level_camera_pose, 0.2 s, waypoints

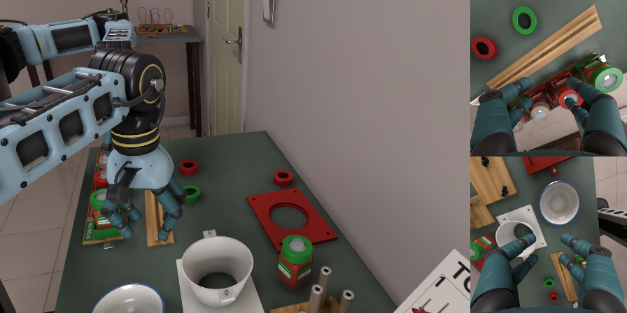R -123 349 394, 0 100 1, -100 0 6, 35, tips 19 -26 131, 19 25 131, -19 25 131, -19 -25 131. L -236 404 693, 0 100 0, -33 0 -94, 52, tips 19 34 131, 19 -35 131, -19 -34 131, -19 35 131. Base. Camera 538, 1 51 86, 100 -2 0
R469587349500600501400500506035t500500500i500500500m500500500r500500500 L441601423500600500467500406052t500500500i500500500m500500500r500500500 B500500500

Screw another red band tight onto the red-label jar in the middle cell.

R469587349500600501400500506036 L447603427500600500532500405053
